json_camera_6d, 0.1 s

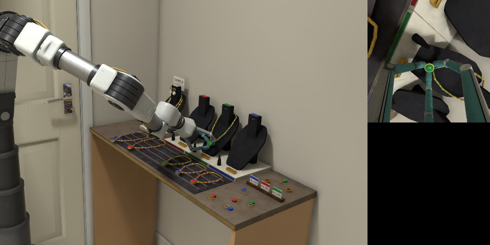R 109 92 1816, 62 44 65, 50 -86 11, 17, tips 0 -14 198, 13 8 199, -13 8 199. Base. Camera 722, 4 -95 -32
{"arm": {"position": [0.109, 0.092, 1.816], "rotation": [-0.610, -0.256, 0.750, 0.498, -0.860, 0.112], "gripper": 0.017, "thumb": [0.000, -0.014, 0.198], "index": [0.013, 0.008, 0.199], "middle": [-0.013, 0.008, 0.199]}, "base": [0.000, 0.000, 0.000]}

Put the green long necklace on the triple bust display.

{"arm": {"position": [0.108, 0.094, 1.817], "rotation": [-0.610, -0.256, 0.750, 0.496, -0.861, 0.110], "gripper": 0.002, "thumb": [0.000, 0.003, 0.192], "index": [-0.011, -0.006, 0.188], "middle": [0.011, -0.006, 0.189]}, "base": [0.000, 0.000, 0.000]}
